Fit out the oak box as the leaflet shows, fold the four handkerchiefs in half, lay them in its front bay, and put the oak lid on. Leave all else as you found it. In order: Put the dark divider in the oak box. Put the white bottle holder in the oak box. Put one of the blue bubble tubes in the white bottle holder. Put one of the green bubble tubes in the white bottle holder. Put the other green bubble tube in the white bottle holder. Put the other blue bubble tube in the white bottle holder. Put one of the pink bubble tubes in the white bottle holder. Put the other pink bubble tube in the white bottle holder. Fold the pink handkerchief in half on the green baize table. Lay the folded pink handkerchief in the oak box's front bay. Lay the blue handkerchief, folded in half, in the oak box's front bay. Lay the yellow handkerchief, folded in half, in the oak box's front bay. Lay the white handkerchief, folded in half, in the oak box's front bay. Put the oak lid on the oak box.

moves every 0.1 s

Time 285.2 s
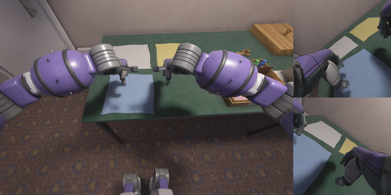C558 R523607343500600500499500600045t515516624i521577625m504577625r488578621e591565284 L473607343500600500501500400046t515484624i521423625m504423625r488422621e406563283 E500558

B500526499
B500525499
B500523499
B500521498
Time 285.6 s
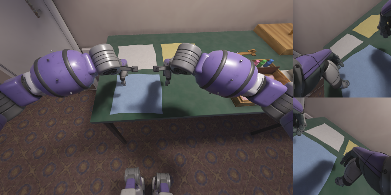C558 R523607343500600500499500600045t515516624i521577625m504577625r488578621e591565284 L474607343500600500501500400046t515484624i521423625m504423625r488422621e406563283 E500558

B500519498
B500518499
B500515500
B500513499
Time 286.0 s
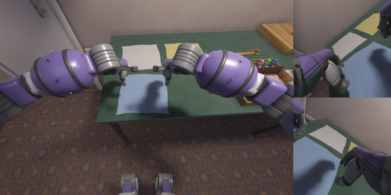C558 R523607343500600500499500600045t515516624i521577625m504577625r488578621e592565284 L474607343500600500501500400046t515484624i521423625m504423625r488422621e407563283 E500558

B500511499
B500510499
B499507500
B499505500
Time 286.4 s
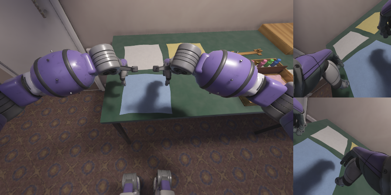C558 R523607343500600500499500600045t515516624i521577625m504577625r488578621e591565284 L474607343500600500501500400046t515484624i521423625m504423625r488422621e406563283 E500558

B500503500
hold
hold
hold
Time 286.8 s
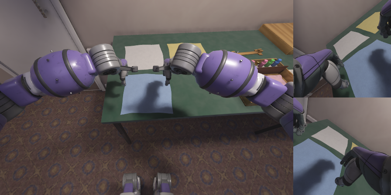C558 R523607343500600500499500600045t515516624i521577625m504577625r488578621e591565284 L474607343500600500501500400046t515484624i521423625m504423625r488422621e406563283 E500558

hold
hold
hold
R501506499 L500506499
